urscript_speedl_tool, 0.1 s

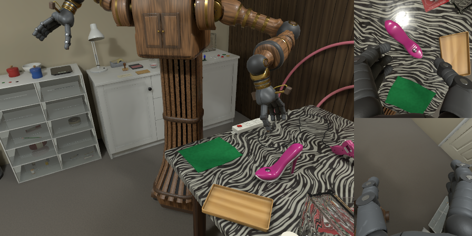R -548 197 1143, -43 73 -53, -90 -29 33, 126, tips 0 -75 145, 23 74 147, 0 74 147, -23 74 147. L 351 502 883, 29 93 -22, -64 1 -77, 79, tips 0 49 145, 23 -47 147, 0 -47 147, -23 -47 147. Camera 1520, -2 47 88, 100 5 0

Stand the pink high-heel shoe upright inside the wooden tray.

speedl(in_tool([0.000, 0.000, 0.000, 0.00, 0.00, 0.00]), a=5) # right
rq_move(0) # right
set_thumb([0.000, 0.000, 0.000]) # right
set_index([0.000, 0.000, 0.000]) # right
set_middle([0.000, 0.000, 0.000]) # right
set_ring([0.000, 0.000, 0.000]) # right
speedl(in_tool([-0.028, -0.062, 0.132, -0.04, 0.21, -0.62]), a=5) # left
rq_move(94) # left
set_thumb([0.000, 0.000, 0.000]) # left
set_index([0.000, 0.000, 0.000]) # left
set_middle([0.000, 0.000, 0.000]) # left
set_ring([0.000, 0.000, 0.000]) # left
